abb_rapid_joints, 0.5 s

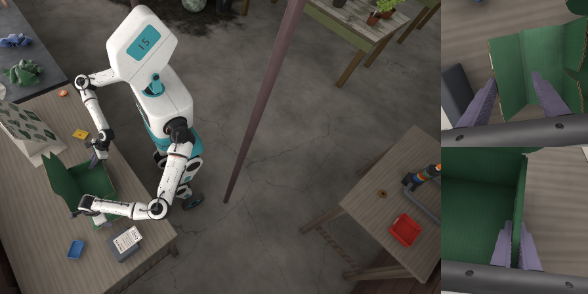R joints 71 26 -110 109 -155 74 -78, 490 -79 24, 61 1 -80, 1 -100 0, 9. L joints 66 46 -77 87 75 -84 41, 503 269 57, 0 -2 -100, 2 -100 2, 61. Torso joints 392. Base. Camera 278 771 1329, -34 -39 -85, -85 52 10
T_ROB_R: MoveAbsJ [71.4,26.1,-109.7,109.0,-155.2,74.5,-78.2], vmax, fine, tool0;
T_ROB_R: g_MoveTo 9.3;
T_ROB_L: MoveAbsJ [66.5,45.9,-77.3,86.8,74.9,-83.9,41.1], vmax, fine, tool0;
T_ROB_L: g_MoveTo 61.2;
Set_torso [391.7];
Set_base [0.0,0.0,0.0];

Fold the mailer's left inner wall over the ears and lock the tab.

T_ROB_R: MoveAbsJ [70.9,26.0,-110.1,108.0,-155.4,73.6,-78.1], vmax, fine, tool0;
T_ROB_R: g_MoveTo 7.6;
T_ROB_L: MoveAbsJ [66.9,43.4,-78.1,87.0,73.5,-85.0,43.6], vmax, fine, tool0;
T_ROB_L: g_MoveTo 21.7;
